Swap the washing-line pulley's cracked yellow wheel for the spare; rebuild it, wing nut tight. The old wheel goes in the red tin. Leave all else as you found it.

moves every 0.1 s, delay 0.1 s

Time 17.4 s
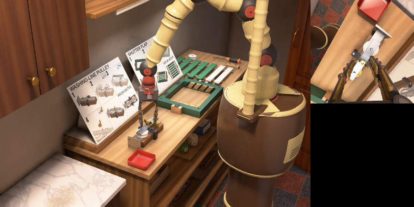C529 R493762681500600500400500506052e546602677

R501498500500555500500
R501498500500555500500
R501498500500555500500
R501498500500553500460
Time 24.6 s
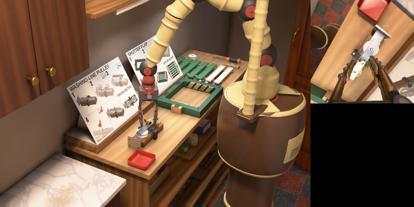C529 R493762681500600500400500506052e547602677

R502498499500555500500
R502498499500555501500
R502499500500555501500
R501499500500553500460
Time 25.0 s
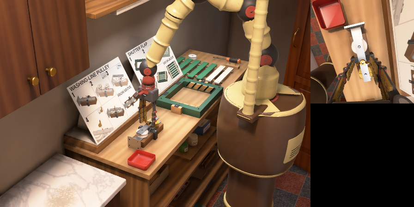C529 R493762680500600500437500578052e547602677

R501498500500547500460
R501498500500538500460
R501498500500523500500
R501498500500509500460
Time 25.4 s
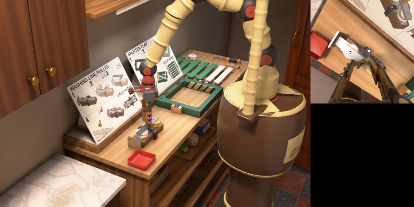C529 R493762680501600500487500599044e547602677

R501498500500502500460
R502498500500500500465
R502498500500500500500
R502498499
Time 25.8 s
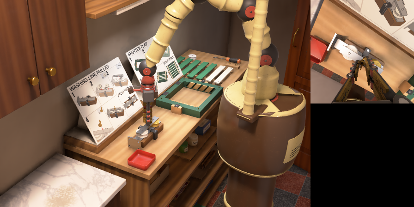C529 R493762681501600500490500599017e547602677

hold
hold
R502498499500485500500
R502498499500469500500
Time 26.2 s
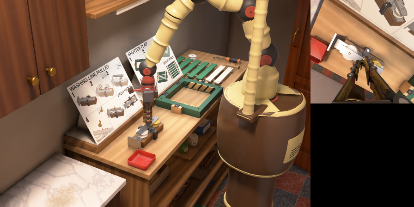C529 R493762681501600500482500598016e547602677

R503498500500456500500
R503498500500448500500
R503498500500444500500
R503498500500444500500
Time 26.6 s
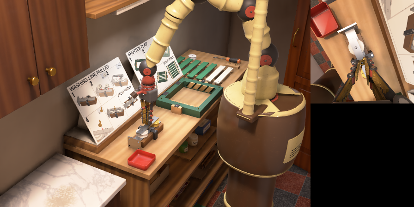C529 R493762681500600501421500562016e547602677

R503498500500444500500
R503498500500444500500
R502498500500444500500
R502498500500443500500
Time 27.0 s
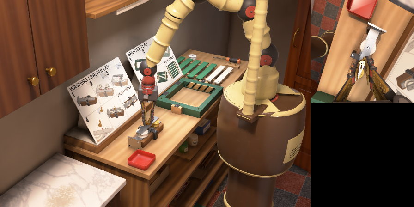C529 R493762681500600501401500485016e547602677

R502498500500443500500
R502498500500444500500
R502498500500445500500
R502498500500445500500
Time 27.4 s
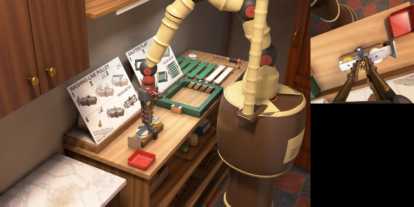C529 R493762681500600500445500416016e547602677

R502498500500445500500
R502498500500444500500
R502498500500444500500
R502498500500445500500
